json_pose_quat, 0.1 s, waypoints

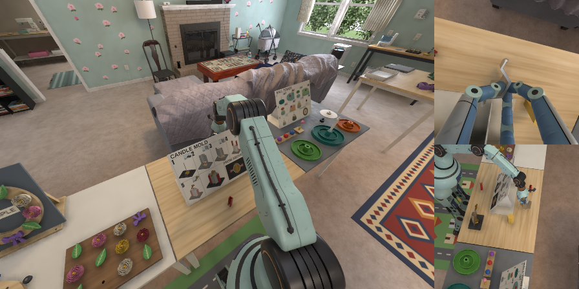R 669 -217 121, 21 -6 -97, -30 -95 0, 0, tips 0 -10 146, 5 4 145, -4 4 146. Base. Camera 39 169 784, 60 -36 -71, -52 -86 0
{"arm": {"position": [0.669, -0.217, 0.121], "rotation": [0.015, 0.982, -0.150, 0.111], "gripper": 0.000, "thumb": [0.000, -0.010, 0.146], "index": [0.005, 0.004, 0.145], "middle": [-0.004, 0.004, 0.146]}, "base": [0.000, 0.000, 0.000]}

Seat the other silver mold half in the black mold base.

{"arm": {"position": [0.665, -0.250, 0.161], "rotation": [0.006, 0.987, -0.111, 0.113], "gripper": 0.025, "thumb": [0.000, 0.012, 0.131], "index": [-0.021, -0.012, 0.122], "middle": [0.022, -0.012, 0.122]}}
